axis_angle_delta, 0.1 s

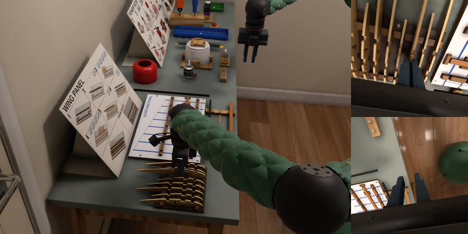R 659 -259 168, 0 1 -100, -98 -21 0, 21. L 765 284 27, 0 0 -100, 20 -98 0, 3. Camera 536 1076 878, 24 -75 -61, -95 -32 2

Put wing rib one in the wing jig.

right position: -0.1 0.0 0.1; rotation: -0.91 -0.41 -0.02 0.1
left position: 0.7 -1.2 3.3; rotation: -1.00 0.02 -0.06 0.5; gripper: 0.0
